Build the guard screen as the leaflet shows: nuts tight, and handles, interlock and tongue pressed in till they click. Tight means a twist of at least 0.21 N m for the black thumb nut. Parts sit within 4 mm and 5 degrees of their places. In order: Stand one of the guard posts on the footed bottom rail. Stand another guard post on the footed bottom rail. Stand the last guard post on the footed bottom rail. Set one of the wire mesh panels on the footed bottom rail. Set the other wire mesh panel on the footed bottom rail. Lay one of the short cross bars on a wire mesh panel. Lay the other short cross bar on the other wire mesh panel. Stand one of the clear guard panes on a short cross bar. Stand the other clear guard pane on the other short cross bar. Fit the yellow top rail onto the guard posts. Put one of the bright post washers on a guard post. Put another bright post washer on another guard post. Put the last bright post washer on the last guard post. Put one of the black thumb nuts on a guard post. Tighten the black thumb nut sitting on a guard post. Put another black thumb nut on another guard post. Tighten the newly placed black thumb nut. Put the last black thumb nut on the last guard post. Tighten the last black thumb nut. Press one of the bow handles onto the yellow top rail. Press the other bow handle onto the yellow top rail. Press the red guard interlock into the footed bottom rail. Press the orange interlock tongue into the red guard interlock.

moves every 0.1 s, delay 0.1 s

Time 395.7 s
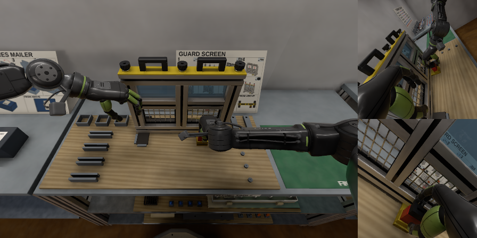C549 R526637351501598518501482598038t514520624i524573625m506573625r490541561l479539556e597574298 L462598339521598508408522467045t515483625i524423625m506423625r490459566l478461560e378540276 E500549

R501481498r500500502l500500502 L528529498499500503500e521496526
R505473497t501504500i500495500m500496500r500499504l500500503 L516526498500500502500
R520477492e520484490 L507515498
R536487486t500504500m500496500e532486478 L502504498
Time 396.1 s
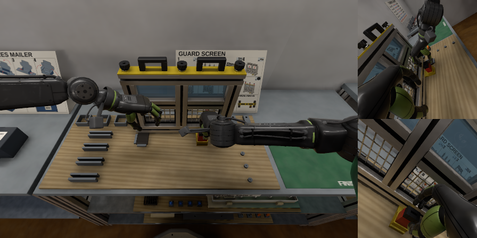C549 R526630350501598518501482598036t515521624i524572625m506572625r490541564l478539558e599571298 L474610338517598506407518467045t515483625i524423625m506423625r490459566l478461560e387539287 E500549

R545497484t500503500i500498500e537490469
R547503487t500506499i499497499m500498499r500500499l500501499e535492466
R548504494499500500500t500502500i500499500m500499500r501500500
R548502502497500500500t500506499i500496499m500497499r500500499
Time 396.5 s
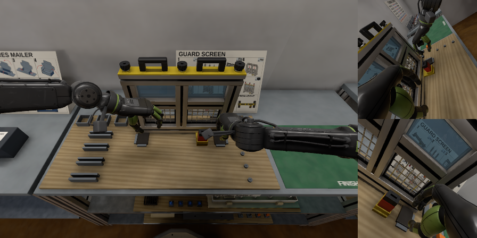C549 R546628344501598518501482598025t515527624i523566625m506567624r490540566l478539559e617565282 L474612338517598506407518467045t515483625i524423625m506423625r490459566l478461560e387539288 E500549

R547499509496499500500t500498501i500502501m500502501r500500501l501500500
R546497514497499500500t500506499i500497500m500498500r500500499l501500499
R546498514497499500500t500497501i500502501m500501501r500500501l500499501
R545500513497500501500i500501500e510489483
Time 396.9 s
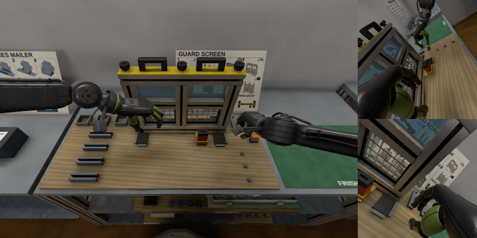C549 R567629348501599513500487599021t515530624i524565625m506566625r490540566l479539559e625560271 L474612338517598506407518467045t515483625i524423625m506423625r490459566l478461560e387539288 E500549

R538505510498500501500l500500501
R530511506498499500500
R517515502
R507515501
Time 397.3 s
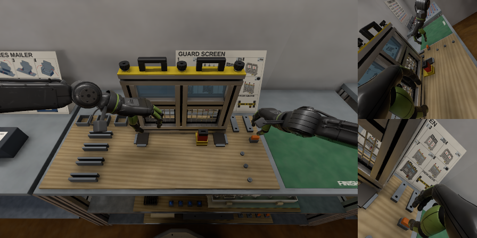C549 R581631352499600509499491600025t515526624i524567625m506567625r490540567l479539560e627559267 L474611338517598506407518467045t515483625i524423625m506423625r490459566l478461560e387539288 E500549

R501510500
hold
hold
hold
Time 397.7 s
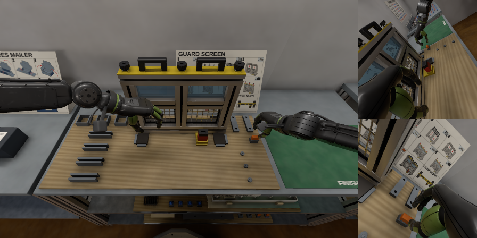C549 R583636353500600509499491600026t515526624i524567625m506567625r490540567l479539560e627560267 L474611338517598506407518467045t515483625i524423625m506423625r490459566l478461560e387539288 E500549

hold
hold
R498499499 L499499499
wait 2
L499499499
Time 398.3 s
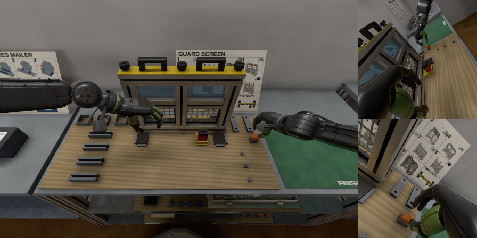C549 R583636353500600509499491600026t515526624i524567625m506567625r490540567l479539560e626560267 L474611338517598506407518467045t515483625i524423625m506423625r490459566l478461560e387539288 E500549

hold
R500500498
R499507498499501500500
R499514498
R499515499
R500513499
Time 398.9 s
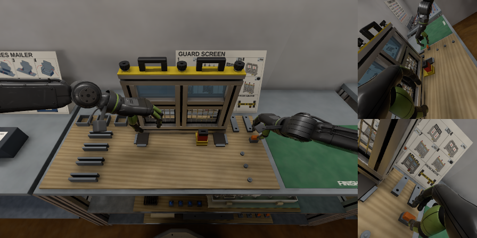C549 R583640352500600508499492600026t515526624i524567625m506567625r490540567l479539560e626562269 L474611338517598506407518467045t515483625i524423625m506423625r490459566l478461560e387539288 E500549

R500510499
R499508498
R499503499
hold
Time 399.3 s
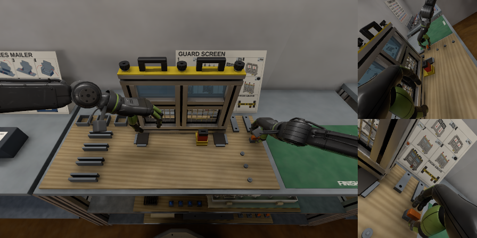C549 R583645352500600508499492600026t515526624i524567625m506567625r490540567l479539560e625564269 L474611338517598506407518467045t515483625i524423625m506423625r490459566l478461560e387539288 E500549

hold
R499499499t500506500i500495500m500495500
hold
Rt500506500i500495500m500495500
Rt500505500i500495500m500495500
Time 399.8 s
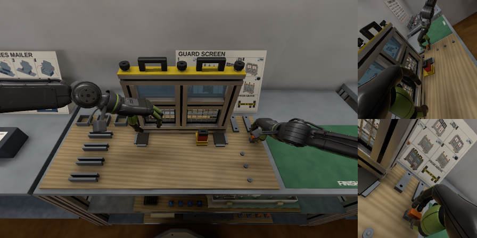C549 R583645352500600508499492600016t515531624i524563625m506563625r490540567l479539560e625564269 L474611338517598506407518467045t515483625i524423625m506423625r490459566l478461560e387539288 E500549

Rt500504500i500495500m500495500
Ri500497500m500498500
Rt500506498i499498499m500499499r500500499l500500499
Rt501511496i499496498m500497498r500500497l500500497
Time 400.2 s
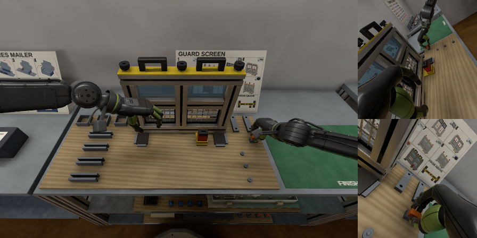C549 R582645352500600508499492600011t515533625i524559626m506560626r490540567l479539560e625564269 L474611338517598506407518467045t515483625i524423625m506423625r490459566l478461560e387539288 E500549

Rt501515495i499494498m500494497l501500497
Rt501513495i499493497r500500497
Rt501513496i499492498m500493497r500500497l501501497
Rr500500497
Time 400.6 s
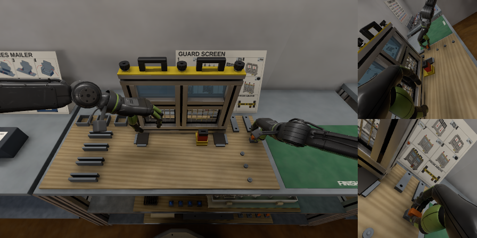C549 R583645352500600508499492600009t515535624i524559625m506560625r490540563l479539557e625564269 L474611338517598506407518467045t515483625i524423625m506423625r490459566l478461560e387539288 E500549

Ri499493498r500500497l500500498
R500497499r500500497l500500498
R500489499
R498480499t502514495r500501497l500501498
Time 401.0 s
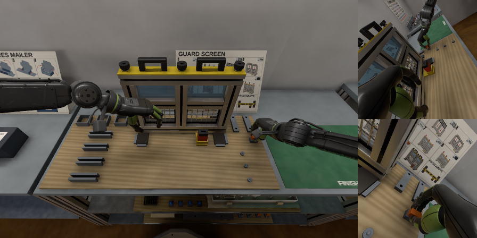C549 R583644352500600508499492600009t515535624i524559625m507559625r490540559l479540554e625563269 L474611338517598506407518467045t515483625i524423625m506423625r490459566l478461560e387539288 E500549

R488472497e501489501
R475469495e499491505
R462474492500501500500r499501499l500501499e494496513
R453481490e489500521
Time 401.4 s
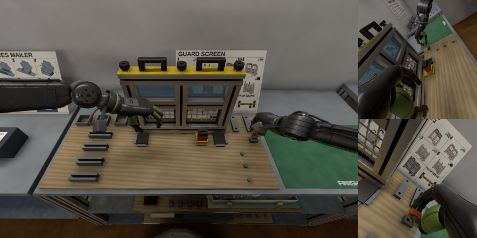C549 R577634351500600509500491600009t515535624i524559625m507560625r490541557l479541552e626560269 L474611338517598506407518467045t515483625i524423625m506423625r490459566l478461560e387539288 E500549

R449484489e485501526
R449486488r500502499
R450484490
R450483493
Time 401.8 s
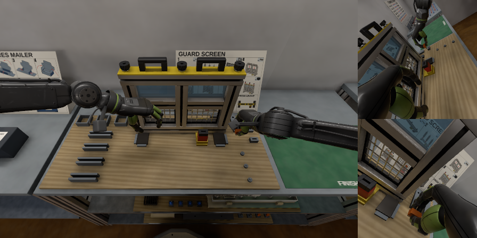C549 R557627347500600509500491600009t515535624i524559625m507560625r490542556l478542551e620561279 L474612338517598506407518467045t515483625i524423625m506423625r490459566l478461560e387539288 E500549

R451480501e467499537
R452480507500501500500e465494537
R457486511
R464494511500500500500
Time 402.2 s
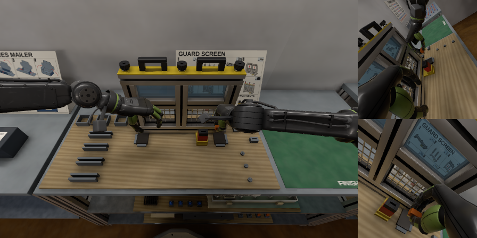C549 R533619348500600509501491600009t515535624i524559625m507560625r490543556l478542551e604560297 L474611338517598506407518467045t515483625i524423625m506423625r490459566l478461560e387539288 E500549

R478507507
R491513503
R499510501
L501499499
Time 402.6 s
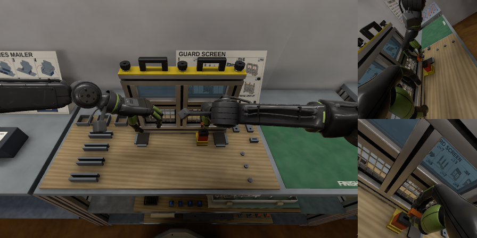C549 R525622351500600509501491600009t515535624i524559625m507559625r490543556l478542551e598563301 L474611338517598506407518467045t515483625i524423625m506423625r490459566l478461560e387539288 E500549

hold
hold
R502503501499499499500
R502507501498498499500
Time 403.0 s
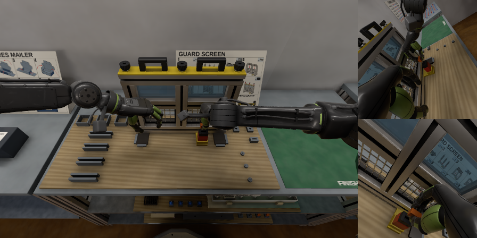C549 R525623351500600509501491600009t516535624i524559625m507559625r490543556l478542551e598563301 L474612338517598506407518467045t515483625i524423625m506423625r490459566l478461560e387539288 E500549

hold
R502502500499500500500
hold
hold
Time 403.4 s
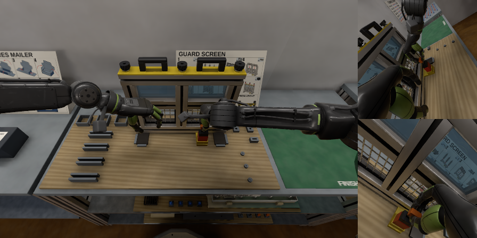C549 R525625351501600507500493600009t515535624i524559625m507559625r490543556l478542551e598564301 L474612338517598506407518467045t515483625i524423625m506423625r490459566l478461560e387539288 E500549

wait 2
R501500499500501500500
R501502499
R501504499500500500500
R500504499
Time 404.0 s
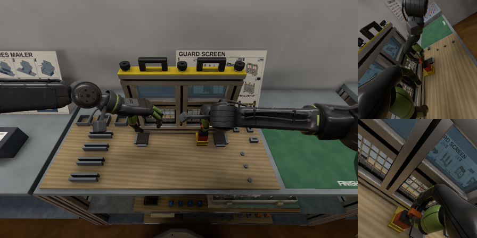C549 R525626351501600507500493600009t515535624i524559625m507559625r490543556l478542551e598565301 L474612338517598506407518467045t515483625i524423625m506423625r490459566l478461560e387539288 E500549

R500502499
hold
hold
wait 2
R501499499
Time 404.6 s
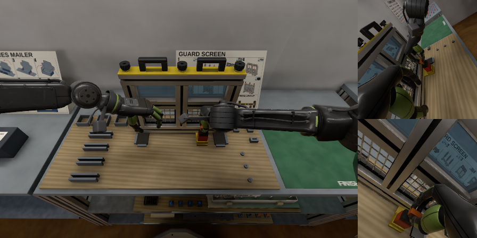C549 R525627351501600507500493600009t516535624i524559625m507559625r490543556l478542551e598565301 L474612338517598506407518467045t515483625i524423625m506423625r490459566l478461560e387539288 E500549

R502499499t503514496
hold
hold
hold
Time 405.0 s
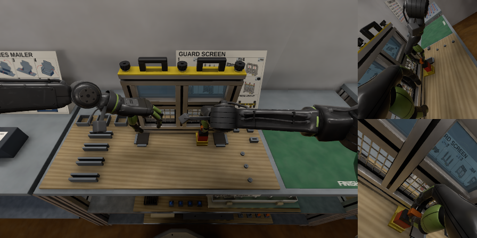C549 R526627351501600507500493600009t516535624i524559625m507559625r490543556l478542551e598565300 L474612338517598506407518467045t515483625i524423625m506423625r490459566l478461560e387539288 E500549

R501503499501499499500t502520492i498490496m499491496
R501506499501498499500t503524490i498488495m499489495
R501506499t503525490i498487495m499488495e499499501
R501504500e499499501
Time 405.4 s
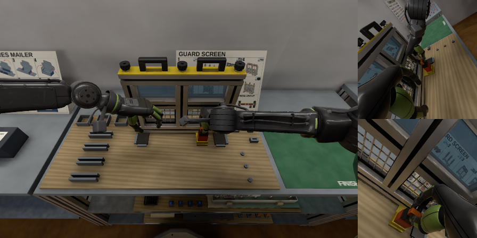C549 R526629351501600508498493600008t517535624i524559625m507559625r490543556l478542551e598566300 L474612338517598506407518467045t515483625i524423625m506423625r490459566l478461560e387539288 E500549

R501505500501500500500
R501506499
R501509499
R501511500
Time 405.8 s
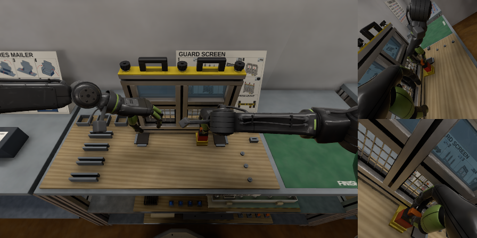C549 R526630352501600509498491600008t517535624i525558625m507558625r490543556l478542551e598566301 L474611338517598506407518467045t515483625i524423625m506423625r490459566l478461560e387539288 E500549

R501512500
R502512500t502526490
hold
hold
R502507499
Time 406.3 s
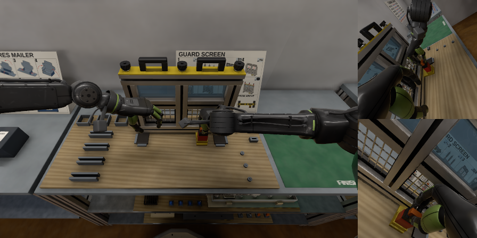C548 R525630352501600509498491600008t516535624i525558625m507557624r490543556l478542551e597567302 L474611339517598506407518467045t515483625i524423625m506423625r490459566l478461560e387540289 E500549

R502502499t501520493i498491497m499492497
R502502500t500507498i499497499m500497499
R502502499t500499500i500501500m500501500
Rt500497500i500503500m500503500
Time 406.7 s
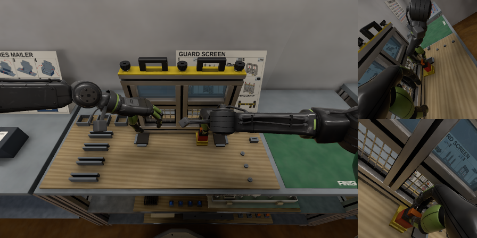C549 R526630352501600508498492600010t516533625i524558625m507558625r490543556l478542551e598566301 L474612338517598506407518467045t515483625i524423625m506423625r490459566l478461560e387539288 E500549

R501502499t500496500i500505500m500505500
Rt499492500i500510500m500510500r500498504l501498502
Rt499491499i500507500m500508500r500499504l501497503
Rt499492499r500498507l500498505
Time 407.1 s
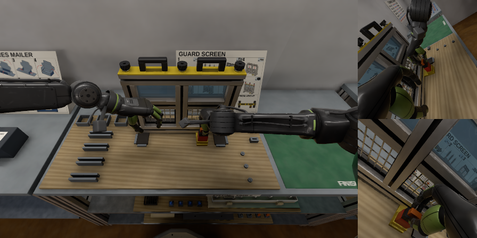C549 R526630351502600508498492600019t516529624i524564625m507564625r490542557l478541552e598567300 L474612338517598506407518467045t515483625i524423625m506423625r490459566l478461560e387539288 E500549

Rt499498500i499501500
Rt500502500r500500503l500500503
Rr500500502
R501496499t500502500r500500502l501500502
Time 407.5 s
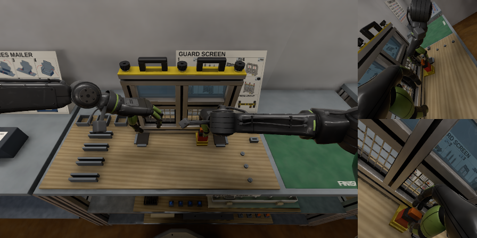C549 R526630351502600508498492600029t515524624i524568625m507569625r490541563l478539557e598567300 L474611338517598506407518467045t515483625i524423625m506423625r490459566l478461560e387539288 E500549

R501491498t500493500i500507500m500507500
R500481495t500489500i500511500m500511500r500500502l500500502
R500472490l500500501e503483501
R501467478500500500500m499508500
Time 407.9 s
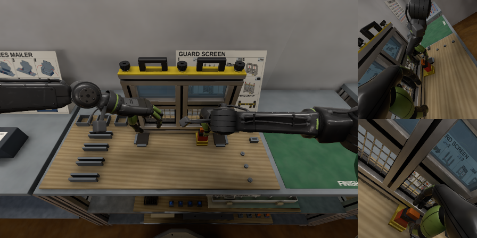C549 R526626349501600508498492600043t515517624i524576625m507574625r490540566l478539559e599563300 L474612338517598506407518467045t515483625i524423625m506423625r490459566l478461560e387539288 E500549

R501468466499500500500m499508500
R502475456497500500500m500503500
R504477456496500500500m500499500
R512473463496500500500
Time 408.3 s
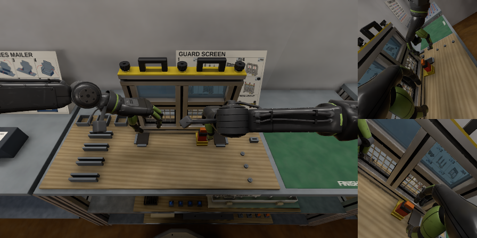C549 R526615337501600507498493600051t515514624i524579625m506582625r490541566l478539559e602559298 L474612338517598506407518467045t515483625i524423625m506423625r490459566l478461560e387539288 E500549

R518471471496500500500e519479486
R517482473496500500500e517487486
R511496474497500500500e512497490
R506502483498500500500
